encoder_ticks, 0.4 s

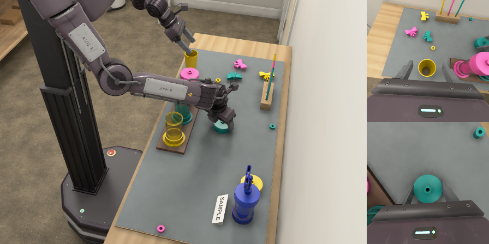R joints 28 5 -39 50 -40 -42 12, 525 -4 831, 17 29 -94, 87 -49 0, 70. L joints -52 28 -1 127 6 -35 27, 330 282 960, 64 4 -77, 6 -100 0, 76. Torso joints 929. Base. Camera 614 -995 1823, -17 69 -71, 97 24 1
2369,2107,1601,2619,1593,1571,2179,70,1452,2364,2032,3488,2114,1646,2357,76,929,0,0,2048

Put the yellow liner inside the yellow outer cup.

2353,2121,1621,2685,1561,1528,2219,60,1451,2364,2032,3488,2114,1646,2357,76,929,0,0,2048
